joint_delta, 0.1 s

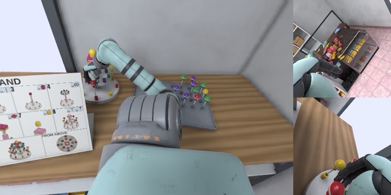R joints -17 49 49 113 89 -101 36, 299 -585 134, 0 2 -100, 94 -33 0, 20, tips 12 22 104, 20 55 106, 5 55 105. L joints 106 93 -55 112 135 -113 84, 416 292 456, 1 0 -100, -100 0 -1, 81, tips 13 10 103, 18 -89 104, 3 -90 105. Torso joints 281. Base. Head -85 44. Camera 44 -83 563, 1 -72 -69, -99 -9 9

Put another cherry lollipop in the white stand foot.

R502490499498491508489485t501511497i499495498m500494498 B500500500
